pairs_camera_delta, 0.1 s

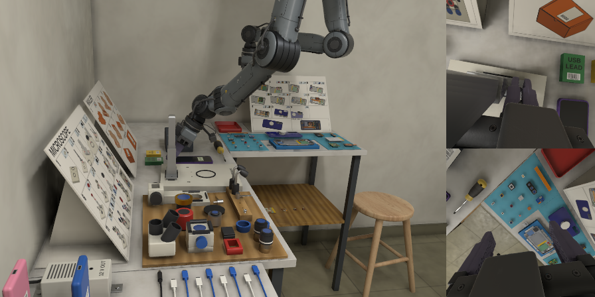R 107 -276 1697, -5 95 31, 31 -28 91, 94. L -177 29 1347, -57 80 19, -12 -31 94, 8. Base. Camera 515, 5 -95 -31

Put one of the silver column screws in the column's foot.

R: position x=+0 y=+0 z=+0 rotation rx=-0.1 ry=+0.0 rz=+0.0 | L: position x=-1 y=+4 z=+0 rotation rx=+0.0 ry=+0.1 rz=-0.1 grip=-8 | base forward=+0 left=+0 turn_left=+0.0
